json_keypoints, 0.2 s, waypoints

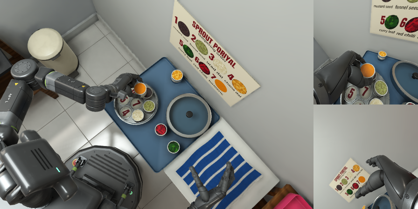R 375 -399 299, 82 56 13, 53 -82 23, 96, tips 15 -12 123, 21 106 124, 4 106 125, -13 107 122, -28 104 102. L 546 -35 140, 19 -56 -81, -95 -31 0, 31, tips 15 -15 124, 15 -77 126, 6 -45 63, -10 -42 56, -22 -42 51. Camera 322 -226 1064, 21 10 -97, 46 -89 1
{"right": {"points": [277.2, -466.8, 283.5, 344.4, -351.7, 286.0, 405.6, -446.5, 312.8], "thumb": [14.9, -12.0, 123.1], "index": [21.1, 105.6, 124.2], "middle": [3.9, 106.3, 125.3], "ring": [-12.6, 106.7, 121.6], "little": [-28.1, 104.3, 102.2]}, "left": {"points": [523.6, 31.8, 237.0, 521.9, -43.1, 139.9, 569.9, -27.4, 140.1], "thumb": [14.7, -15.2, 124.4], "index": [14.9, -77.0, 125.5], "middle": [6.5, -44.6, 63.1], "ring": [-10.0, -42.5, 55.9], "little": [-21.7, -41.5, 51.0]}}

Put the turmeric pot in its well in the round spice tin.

{"right": {"points": [276.9, -466.7, 283.8, 344.1, -351.6, 286.2, 405.3, -446.4, 313.2]}, "left": {"points": [498.3, 38.8, 224.2, 495.9, -34.1, 127.3, 530.6, -26.6, 127.2], "thumb": [16.0, -36.6, 120.5], "index": [17.2, -56.0, 121.6], "middle": [6.5, -44.7, 63.1], "ring": [-10.5, -42.0, 56.4], "little": [-21.2, -41.1, 51.3]}}
